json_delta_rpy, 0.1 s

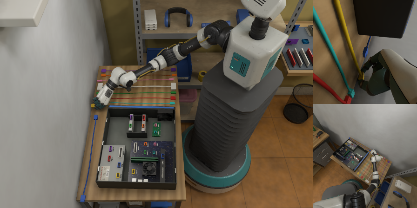R 569 -532 21, 54 -54 -64, 72 69 2, 5, tips 13 32 123, 19 61 125, 7 45 63, -10 43 56, -22 42 51. Base. Camera 942 329 1215, -42 -42 -81, -71 71 0

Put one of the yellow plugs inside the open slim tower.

{"arm": {"position": {"x": -0.5, "y": 0.0, "z": 4.4}, "grip": 0.00}}
